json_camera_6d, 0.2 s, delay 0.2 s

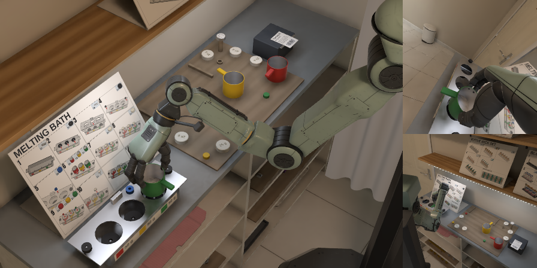R -140 112 1679, 0 69 72, -75 48 -45, 65, tips 20 15 149, 31 99 150, 8 99 150, -14 51 67. Base. Camera 1422, 0 -69 -72
{"arm": {"position": [-0.140, 0.112, 1.679], "rotation": [0.658, 0.542, -0.523, -0.753, 0.476, -0.454], "gripper": 0.065, "thumb": [0.020, 0.015, 0.149], "index": [0.031, 0.099, 0.150], "middle": [0.008, 0.099, 0.150], "ring": [-0.014, 0.051, 0.067]}, "base": [0.000, 0.000, 0.000]}

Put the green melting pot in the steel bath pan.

{"arm": {"position": [-0.140, 0.131, 1.702], "rotation": [0.658, 0.532, -0.534, -0.753, 0.478, -0.451], "gripper": 0.050, "thumb": [0.021, 0.043, 0.144], "index": [0.029, 0.083, 0.148], "middle": [0.008, 0.085, 0.147], "ring": [-0.014, 0.051, 0.067]}, "base": [0.000, 0.000, 0.000]}
